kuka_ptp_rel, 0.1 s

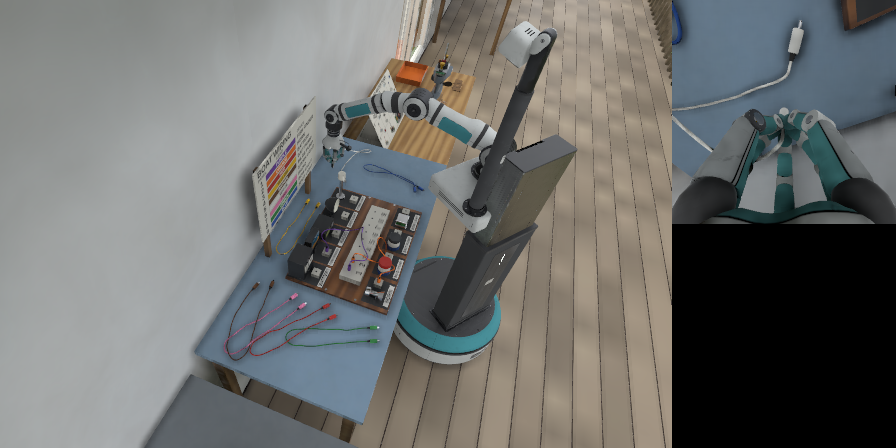R joints -32 69 53 4 61 -23, 646 384 864, -6 2 -100, 60 80 -2, 0, tips 0 -7 145, 7 -2 144, 5 6 144, -4 8 144, -8 -4 145. Torso joints 734. Base. Camera -698 1191 2196, 55 -35 -76, -49 -87 4

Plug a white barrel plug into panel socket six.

GRIP(19.4)
